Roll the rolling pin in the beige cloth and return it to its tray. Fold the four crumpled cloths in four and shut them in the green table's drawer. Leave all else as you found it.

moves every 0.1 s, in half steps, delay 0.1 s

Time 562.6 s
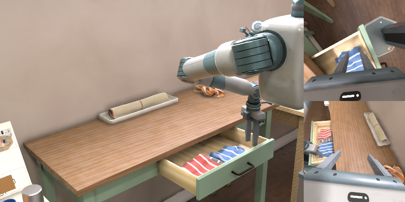C520 R596629721439577479468500595110e713560701 L610700643500600500531500405045e534600622

L504506494500548500500
L504506494500548500500e505512496
L504506492500548500500e501522491
L506506492500548500500
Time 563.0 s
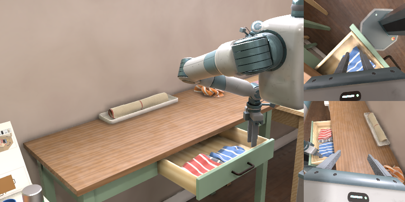C520 R596629721439577479468500595110e713560701 L611702643500600500505500400042e535600622

L504508492500548500500
L504510494502548499500e505514496
L504510494502548499497e501522491
L506510492502548499500e501522491
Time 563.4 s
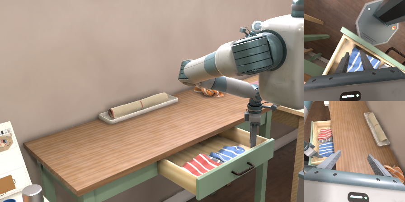C520 R596629721439577479468500595110e713560701 L611703642500600500478500402041e536602621

L506510492500548500500e508512498
L506512492500548500500e507514496
L506512492500548500500e506522492
L508514491500550500500e506524492
